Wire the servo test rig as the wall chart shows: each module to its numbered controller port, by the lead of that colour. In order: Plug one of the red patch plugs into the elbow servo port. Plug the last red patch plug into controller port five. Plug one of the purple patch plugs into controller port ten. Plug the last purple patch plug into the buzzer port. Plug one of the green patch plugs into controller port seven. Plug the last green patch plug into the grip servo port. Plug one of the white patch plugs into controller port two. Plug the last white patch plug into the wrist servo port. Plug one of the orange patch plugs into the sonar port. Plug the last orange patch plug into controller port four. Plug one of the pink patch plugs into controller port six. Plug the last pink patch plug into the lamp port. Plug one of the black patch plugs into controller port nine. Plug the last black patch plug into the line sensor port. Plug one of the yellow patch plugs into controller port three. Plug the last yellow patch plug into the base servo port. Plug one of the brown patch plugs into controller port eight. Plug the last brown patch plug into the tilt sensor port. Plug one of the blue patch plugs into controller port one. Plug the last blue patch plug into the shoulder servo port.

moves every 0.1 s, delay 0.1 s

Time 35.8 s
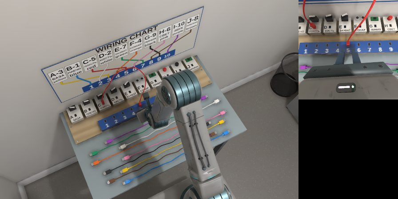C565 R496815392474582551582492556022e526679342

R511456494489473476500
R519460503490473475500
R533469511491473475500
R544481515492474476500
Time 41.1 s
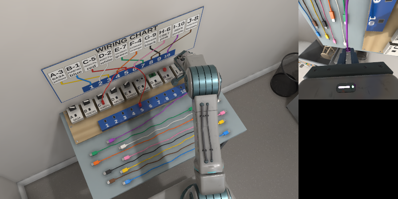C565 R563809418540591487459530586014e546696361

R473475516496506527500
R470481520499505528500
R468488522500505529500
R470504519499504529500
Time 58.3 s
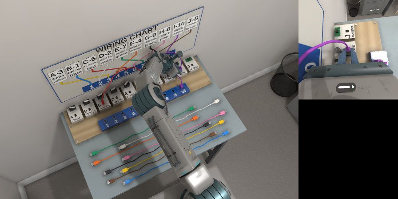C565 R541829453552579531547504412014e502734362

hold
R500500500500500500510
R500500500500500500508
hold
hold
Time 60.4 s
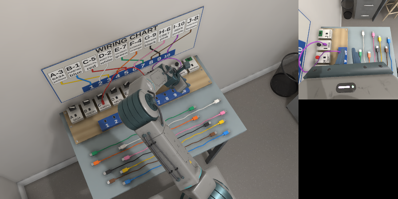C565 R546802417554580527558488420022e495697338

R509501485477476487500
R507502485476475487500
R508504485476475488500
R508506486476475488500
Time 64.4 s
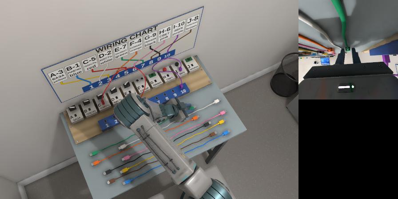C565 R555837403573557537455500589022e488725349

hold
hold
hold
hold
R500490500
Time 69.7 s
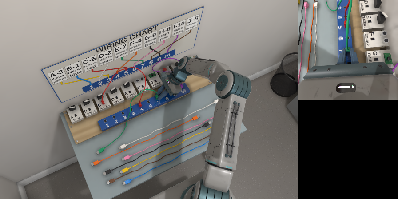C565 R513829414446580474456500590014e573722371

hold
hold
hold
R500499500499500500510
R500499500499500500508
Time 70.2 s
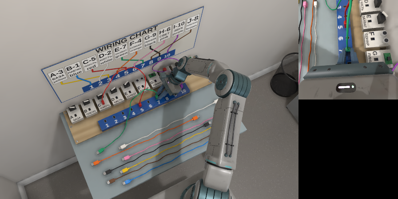C565 R513829414447580474456500590014e572722371

hold
hold
R502496501
R506491502
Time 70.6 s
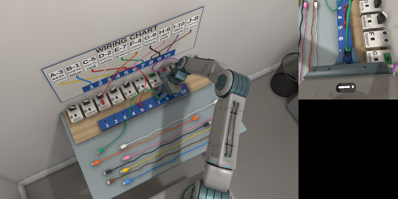C565 R513828414447580473456500590022e573721371

R512483504
R518475506
R521463507497504498500
R520452505490512494500
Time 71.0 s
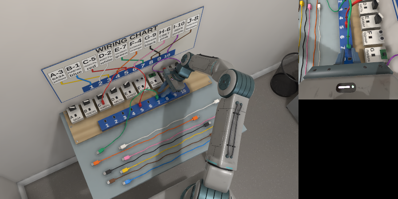C565 R519820416447580473456501590022e575715367

R511445501484518490500
R499443495480522487500
R485452484478524486500
R470466471478524487500
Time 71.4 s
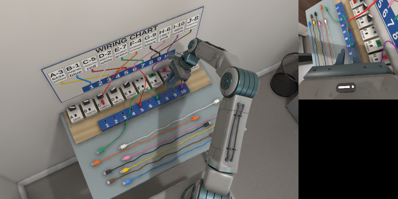C565 R522796415451581469486528595022e568699361

R460481462478524487500
R455492458478524486500
R455498458479524486500
R455499458479524487500
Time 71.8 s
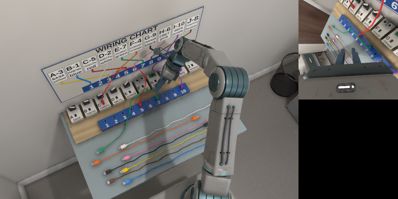C565 R504789399454579460526556579022e555689356

R455499458478524487500
R455499458478524487500
R455499458479524486500
R455498458479524486500
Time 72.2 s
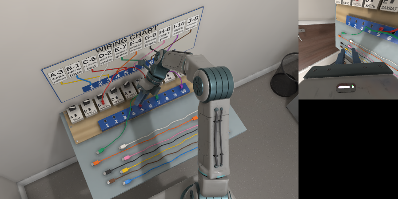C565 R485789381453574452561567543022e543685352

R454499458479525487500
R454500460479525487500
R455505460479524487500
R456513461479524487500
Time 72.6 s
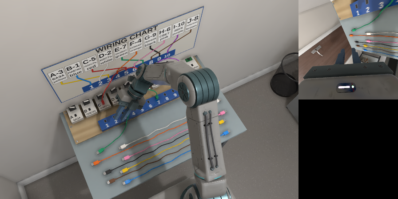C565 R465789363449568448581558496022e532684348

R462526466479524487500
R471539475479525487500
R480551483479525487500e477536521
R486557490479524487500
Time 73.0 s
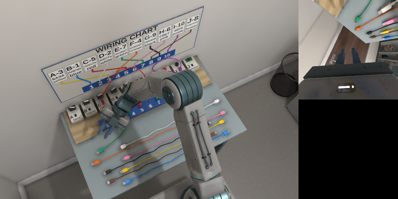C565 R450802350442562447581533451022e521694354

R492555494480523487500
R496547497483520489500
R498536499489514493500
R499526500495507497500
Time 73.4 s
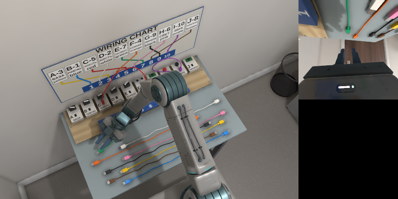C565 R446824347436558449564503423022e517711362

R500515500499502499500
R501506500
hold
hold
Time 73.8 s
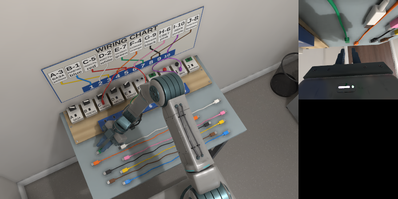C565 R446829347435558450561500421022e516715364

R500500501
hold
R500500500
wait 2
R500509500
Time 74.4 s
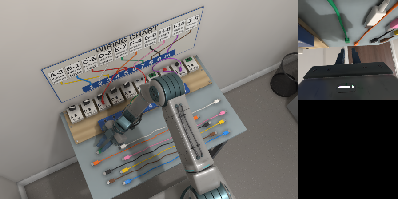C565 R446829348435558450561500421022e516715364

R500518501500499500500
R500519501
R500514500
R500508499
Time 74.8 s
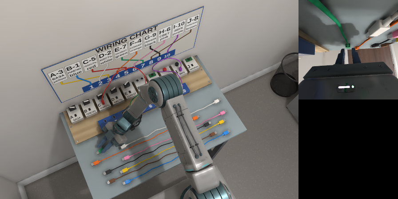C565 R446836348436558449562500421022e515721366

hold
hold
hold
R501500500500499500478
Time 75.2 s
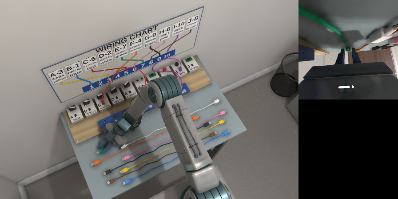C565 R446837348436558449562500421022e515722366

hold
R500500500
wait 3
R500489500
R500477501500501499500
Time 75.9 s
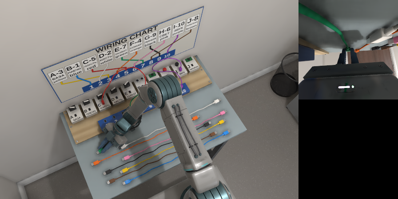C565 R446837348436558449563500422014e515720365

R501465502502501494500
R503458502503501488500
R504451503505501483500
R505447505505501480500
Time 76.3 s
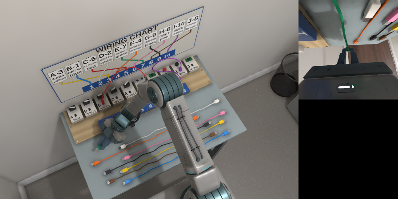C565 R447821349443566452561495421014e512699353

R506444507506500480500
R507445511507500480500
R510448520507499480500
R514454530508499481500
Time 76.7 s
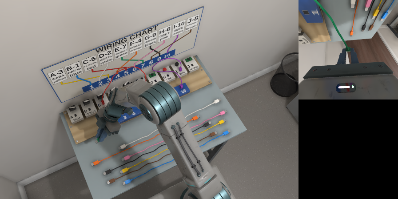C565 R450798352464584460557485419014e508680331

R519467543511499482500
R523480552514500483500
R524492558516500485500
R524498561517500485500
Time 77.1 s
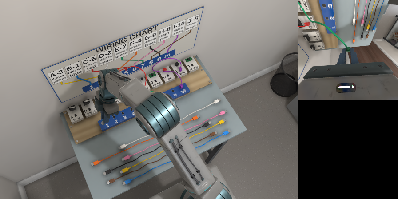C565 R458785371487596475554485417014e505679326

R525501561518500485500
R525502561519501486500
R524506560517501485500
R523511558515501484500
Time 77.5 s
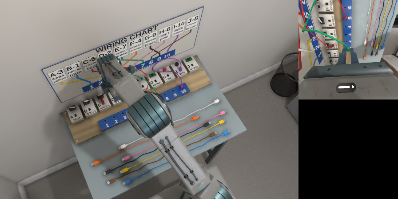C565 R469785397508600500551496414014e498686329

R519525551514502483500
R515538541513502483500
R509549527512502482500
R504555516512502483500
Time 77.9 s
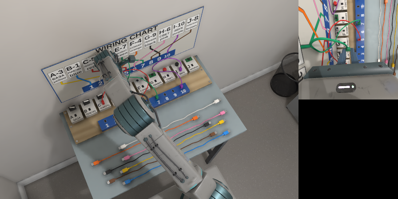C565 R476797416532593518547500412014e486704334

R502552508511501484500
R501545505509501487500
R501535503505500493500
R501525501
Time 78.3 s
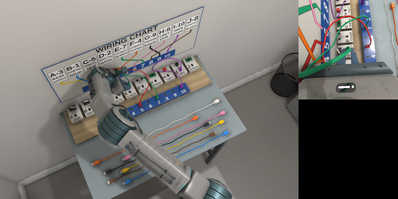C565 R477817419551581529545503411014e475725333

R501513500
R500505500500500500500
R500501500
hold
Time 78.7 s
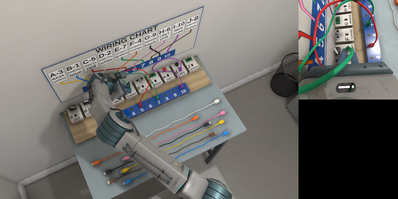C565 R477822420551581529546503411014e474727334

hold
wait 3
R499502502
R499504503500501501500
R500506502
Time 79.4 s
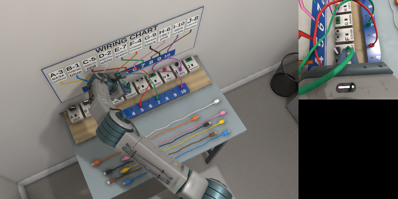C565 R477823420551581529546503411014e474728334

R500506501
R500506500
R500506500
R500506500
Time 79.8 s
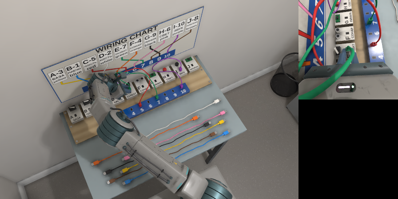C565 R477825421551581529545504411014e474730335

R500507500
R500508500
R500511500
R500512500
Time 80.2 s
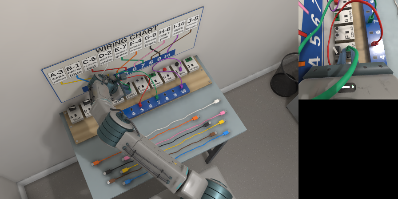C565 R477828421551581529545504411014e474732335

R500513500
hold
R500509500
hold
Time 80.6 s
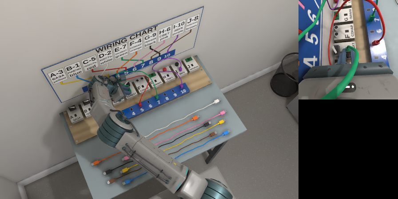C565 R477829421552580529545504411014e474734336

hold
R500504500
R500499500
R500498500
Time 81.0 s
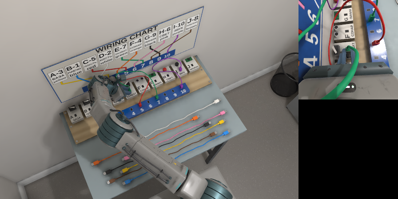C565 R477829421551581529545503411014e474733336

hold
hold
hold
R500498500500500500510
R500498500500500500508
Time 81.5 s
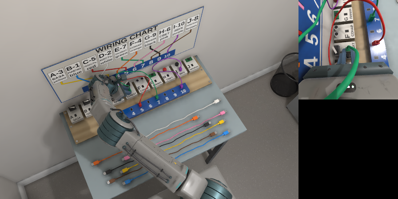C565 R477829421551581529545503411024e474732336

hold
hold
R498497498
R495491496
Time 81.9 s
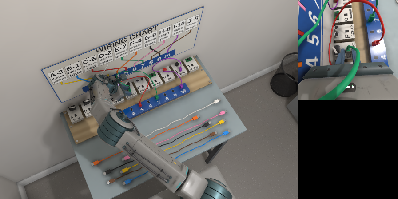C565 R476828420551581529545503411022e474732336

R491483492
R487476488
R484466485498500504500
R483456483494500511500
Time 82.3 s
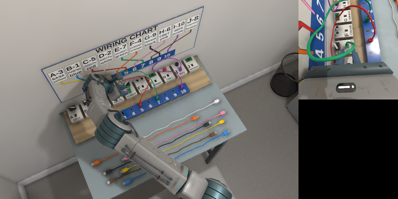C565 R471818416549583528545504411022e474724331

R488450483491500517500
R494448484489499520500
R499456474487499521500
R504469458486500522500
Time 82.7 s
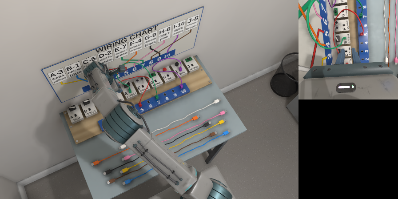C565 R467797407524596515545503411022e487697330

R507483445484501521500
R508492439481501519500
R509498438479501518500
R509500437478502517500
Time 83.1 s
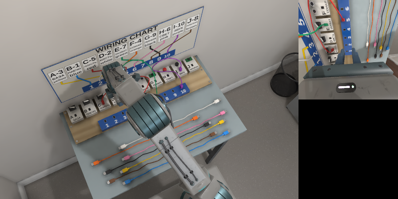C565 R470793382495599490545493411022e505679327

R509503438480503519500
R508509440485503522500
R506521451490503523500
R503536466492503524500
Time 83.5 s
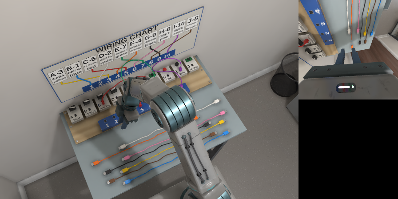C565 R473797358466589470545488412022e520674331

R499549481492502525500e524537559
R497554493493502526500e527556571
R496550498495502524500
R497543500496501522500
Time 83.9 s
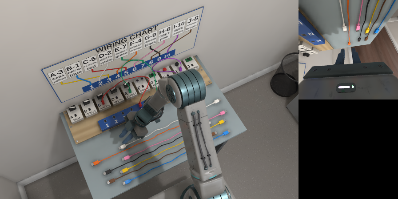C565 R472818353436568463546496411022e531694357

R498534499497501516500
R499525500
R500516500500500502500
hold
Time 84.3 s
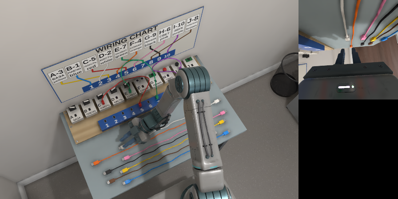C565 R472829353427557462546500411022e537710368

hold
hold
hold
hold
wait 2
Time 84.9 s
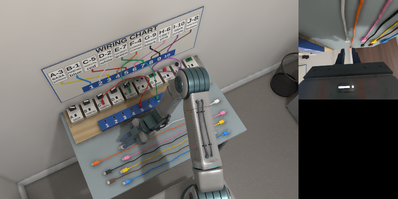C565 R472829353427557462546500411022e537711368

R500510500
R500519500
R500520500
R500515500
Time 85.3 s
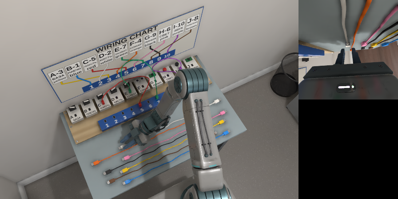C565 R472835353427557462546500411022e536716370

R501509500500501499500
hold
hold
R500500500501500500478
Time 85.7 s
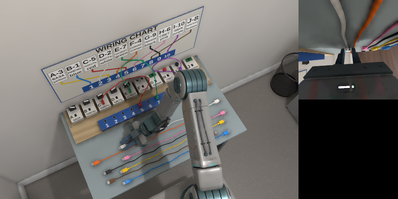C565 R472837353427557462546500411022e536718371

R500499500
hold
hold
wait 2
R500490500
